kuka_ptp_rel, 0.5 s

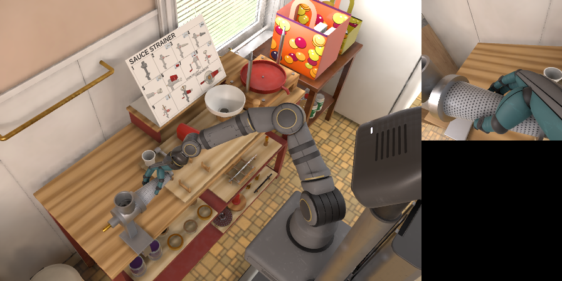R joints 32 54 59 98 -25 18 45, 537 239 172, -24 73 -64, 94 1 -33, 41, tips 11 11 104, 19 65 105, 3 64 105. Torso joints 553. Base. Camera -33 582 1220, 42 -47 -78, -74 -67 1

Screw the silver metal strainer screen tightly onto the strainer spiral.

PTP_REL {A1 -11.98, A2 10.62, A3 -3.67, A4 -27.81, A5 7.37, A6 33.00, A7 5.40}
GRIP(26.7)
SET_thumb({thumb_x 1.2, thumb_y 0.6, thumb_z 0.0})
